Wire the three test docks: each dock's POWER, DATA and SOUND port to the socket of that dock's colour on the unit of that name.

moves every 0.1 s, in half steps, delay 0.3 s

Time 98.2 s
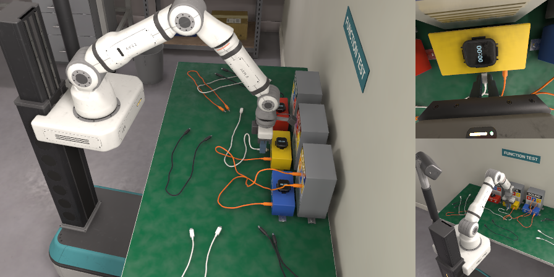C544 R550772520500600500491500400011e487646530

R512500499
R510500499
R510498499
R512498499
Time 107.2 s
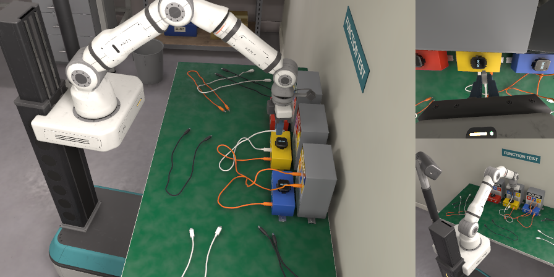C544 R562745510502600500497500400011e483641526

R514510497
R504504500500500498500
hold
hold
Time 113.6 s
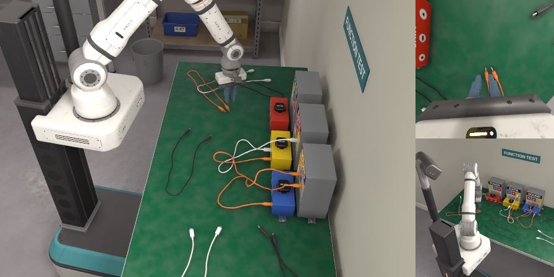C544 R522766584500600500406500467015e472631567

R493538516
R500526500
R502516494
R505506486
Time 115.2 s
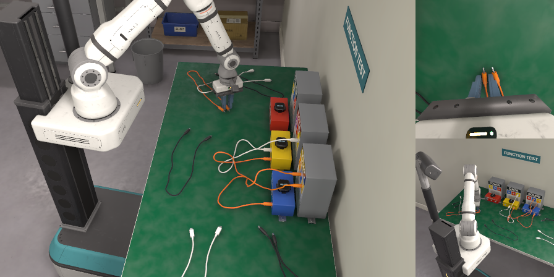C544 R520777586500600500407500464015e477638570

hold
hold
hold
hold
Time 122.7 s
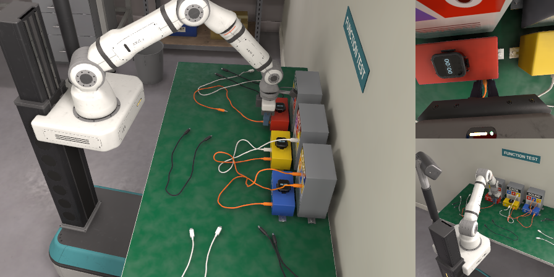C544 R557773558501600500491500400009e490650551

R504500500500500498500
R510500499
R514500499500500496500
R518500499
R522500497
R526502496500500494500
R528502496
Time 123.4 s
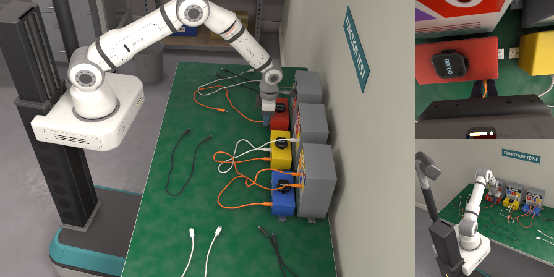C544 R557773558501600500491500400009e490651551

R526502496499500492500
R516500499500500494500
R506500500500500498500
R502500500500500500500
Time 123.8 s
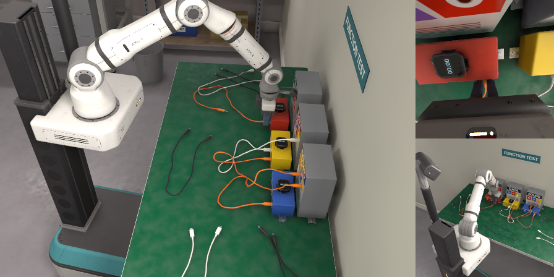C544 R557773558501600500491500400009e491651551

R498500500
hold
hold
R504500500
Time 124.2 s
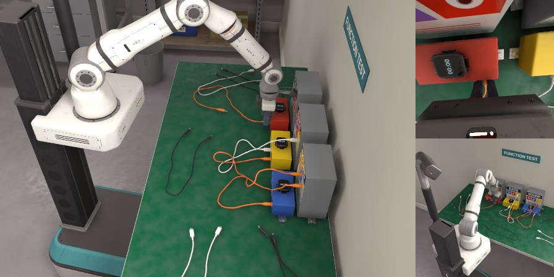C544 R557773558501600500491500400009e490650551

R508500499500500498500
R514500499
R518500499500500496500
R524500496
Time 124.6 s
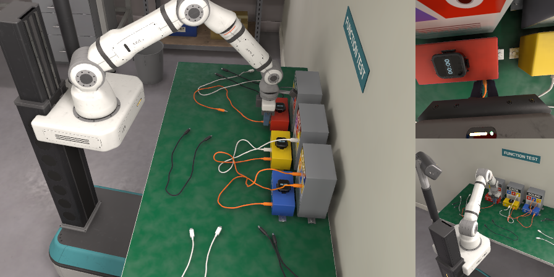C544 R557773558501600500491500400009e490650551

R528500496
R528502496500500494500
hold
hold
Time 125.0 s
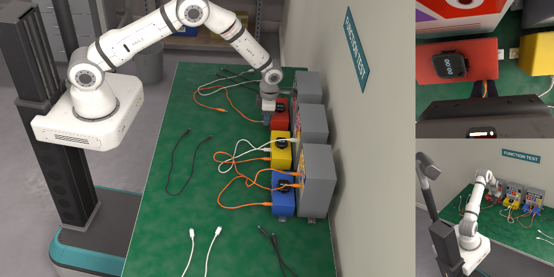C544 R557773558500600500491500400009e491651551

R518500499500500494500
R508500499500500496500
R502500500
R498500500500500498500
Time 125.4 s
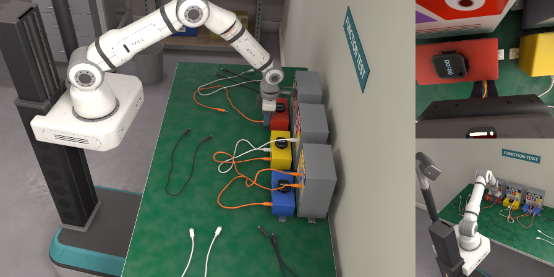C544 R557773558500600500491500400009e491651551

R496500500
hold
hold
R496500500500500500516
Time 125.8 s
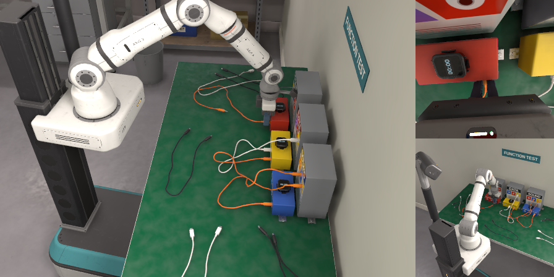C544 R557773558501600500491500400009e490650551

hold
hold
hold
hold
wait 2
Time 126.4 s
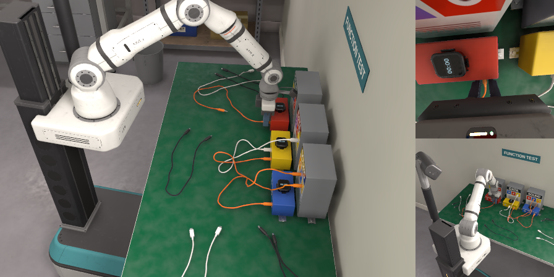C544 R556773558501600500491500400024e490650551

hold
R496484500
R492464503
R489436511
R490420525500498500500
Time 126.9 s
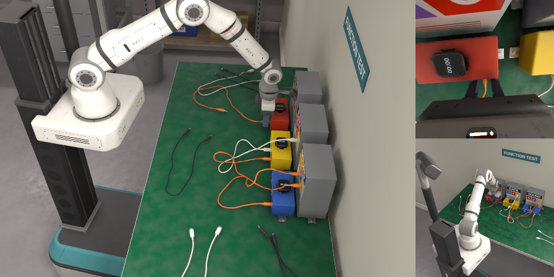C544 R556772558501600500491500400025e489649551

R500438558500496500500
R514468589500494500500
R521486607500492502500
R521488607500490502500
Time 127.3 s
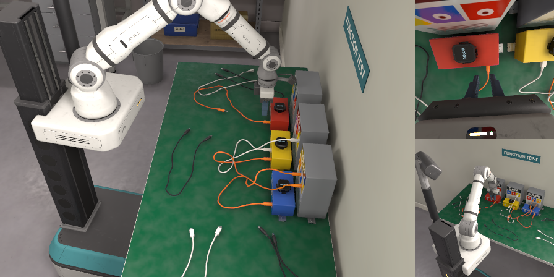C544 R554758564501600500493500400025e484641554

R521492607500490500500
R523498607500492498500
R521506607500492500500
R521510607502492500500
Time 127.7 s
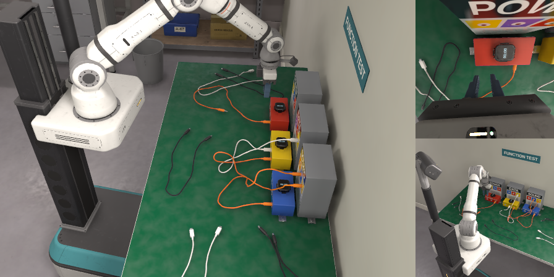C544 R559755587501600500499500400025e485646566

R521518605502490500500
R521524603500490500500
R518526599500492500500
R518526591502494498500
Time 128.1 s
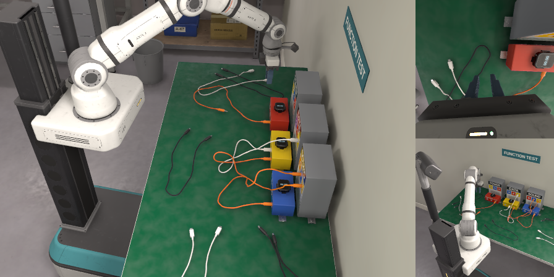C544 R564758610501600500506500400025e487658578

R512520567502494498500
R509514542
R503506520
hold
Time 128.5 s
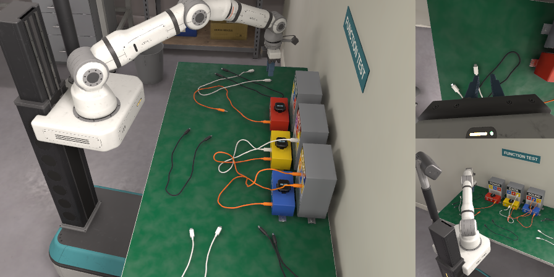C544 R568763630501600500512499401025e489676588

hold
hold
hold
hold
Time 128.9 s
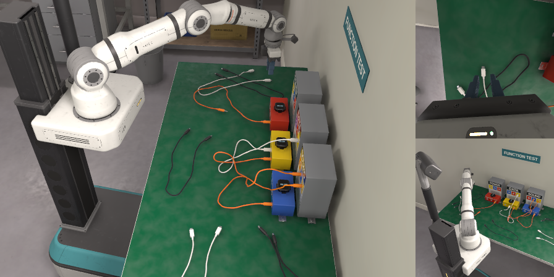C544 R568764631501600500512500401025e489679589

R498510500500502500500
R494524502500504500500
R490540505500506502500
R490548507500506502500
R494542504
R498530500
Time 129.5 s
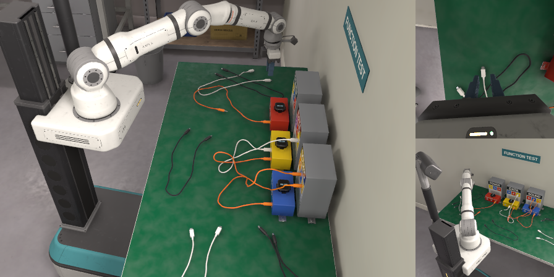C544 R567769632501600500509500400025e490681590

R500518500
R500514500
hold
hold
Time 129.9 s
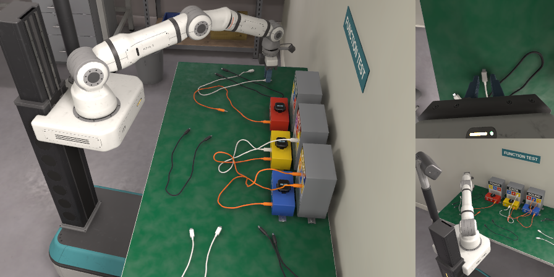C544 R567776632500600500507500400025e490686590

R500500500500500500475
hold
hold
hold
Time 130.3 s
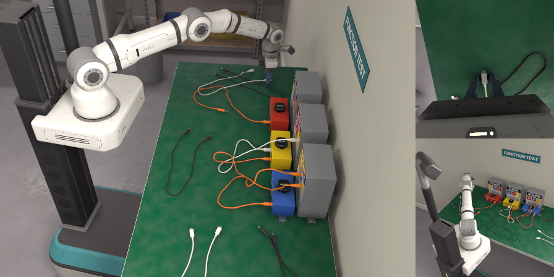C544 R567777632500600500507500400022e490686591

hold
hold
hold
hold
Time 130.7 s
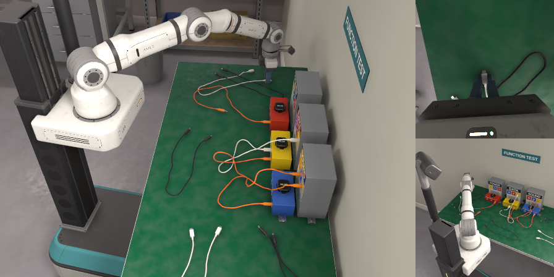C544 R567777632500600500507500400011e490686591

R501486508500502498500
R499466512
R494438492500504498500
R488420465500506498500
R482424433500506498500
R474444411500506498500
R472464400500508500500
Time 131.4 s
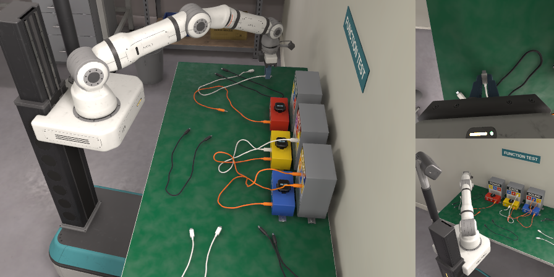C544 R566768632502600500505500400011e488673589

R471474394500508500500
R471486392498506500500
R469494392498506500500
R469508394498506500500
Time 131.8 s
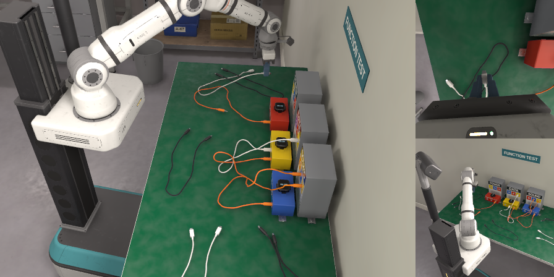C544 R560757613503600500500500400011e484651578

R471520396500506500500
R476534401500506500500
R484546411500506498500
R500552430498504498500
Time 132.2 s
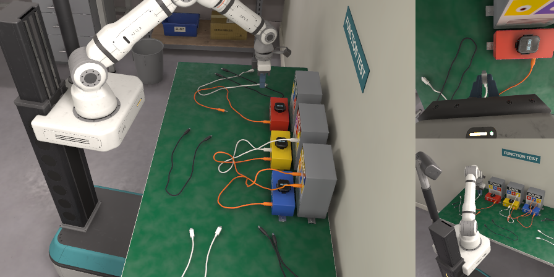C544 R554757589504600500495500400011e481641566

R513554449
R520546473500502500500
R519530489
R512514497
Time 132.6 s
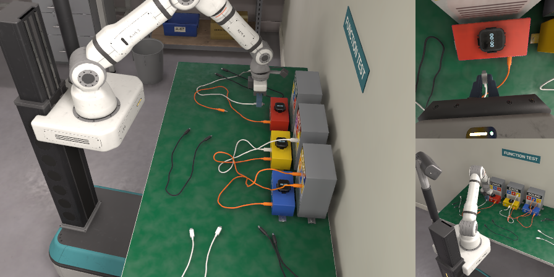C544 R552768571504600499492500400011e485644559

hold
hold
hold
hold
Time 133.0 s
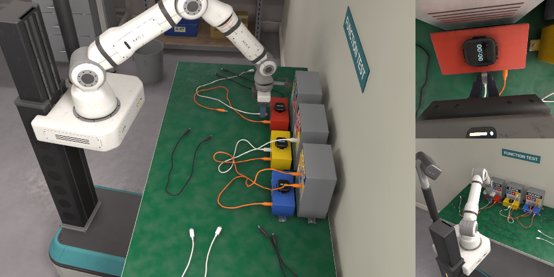C544 R555773569505600500491500400011e488648558

R506498500
R510498499498500500500
R510500499
R510500499
R510500499
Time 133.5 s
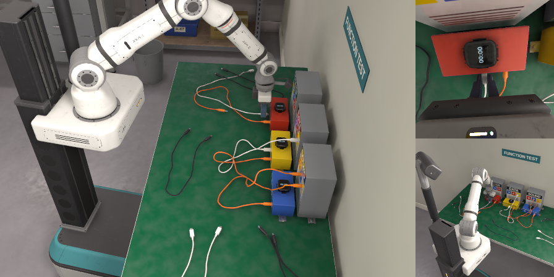C544 R556772569505600499491500400011e488649558

R512500499
R514500499
R516500499500500496500
hold
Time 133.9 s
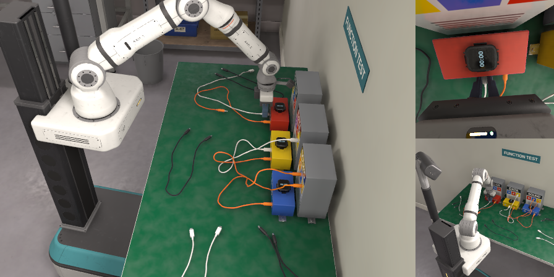C544 R557772569503600499491499400011e489650558

hold
R520502497499500490500
R522502497499500484500
R526500496499500484500
R530500496
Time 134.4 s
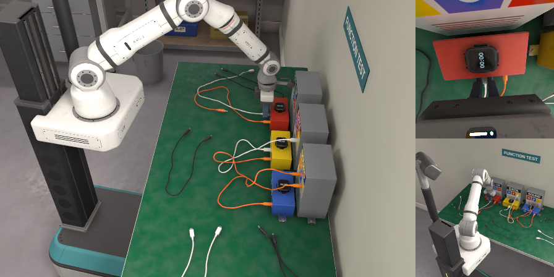C544 R557772569504600499491499400011e489650558

R528500496499500492500
hold
R516500499502500494500
R506498500502500496500
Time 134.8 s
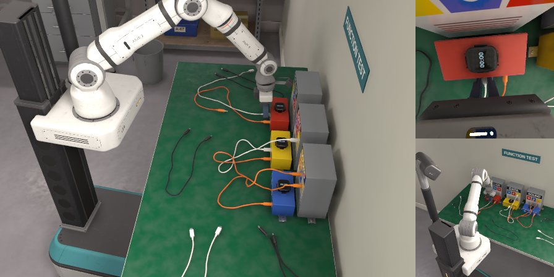C544 R558773569509600498492499400011e489650558

R502498500500500498500
R498498500
hold
hold
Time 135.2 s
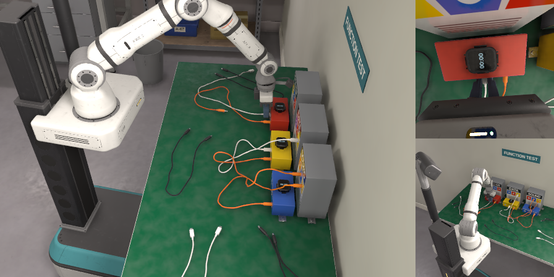C544 R558773569509600499491500400011e488649558

R498498500500500500514
hold
hold
hold
hold
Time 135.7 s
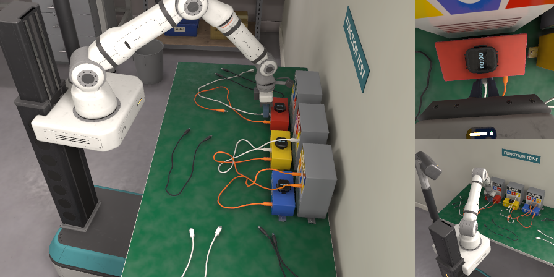C544 R558773569510600498491499400011e488649558

hold
hold
hold
R496484500
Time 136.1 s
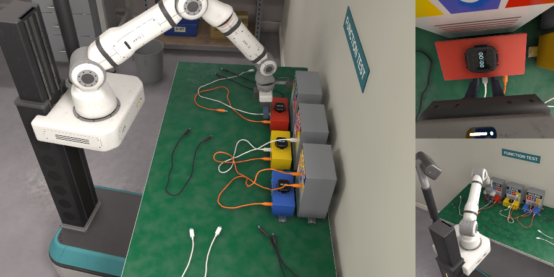C544 R558772569510600498491499400025e488648558

R490464503500498500500
R481442513500488500500
R472434528500476502500
R467456552500456502500
R465488572500438502500
